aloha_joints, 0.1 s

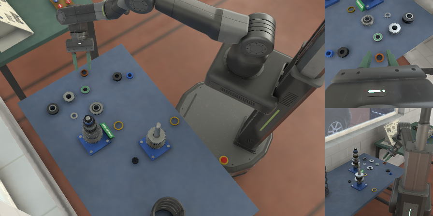R joints -16 85 32 42 83 58, 658 278 51, -40 58 -71, 82 57 0, 43. Torso joints 429. Base. Camera 85 864 1397, 13 -39 -91, -89 -46 7
[-0.281, 1.481, 0.566, 0.741, 1.447, 1.011, 0.39, 0.429, 0.000, 0.000, 0.000]

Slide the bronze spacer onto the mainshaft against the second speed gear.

[-0.282, 1.511, 0.547, 0.742, 1.439, 1.005, 0.39, 0.429, 0.000, 0.000, 0.000]
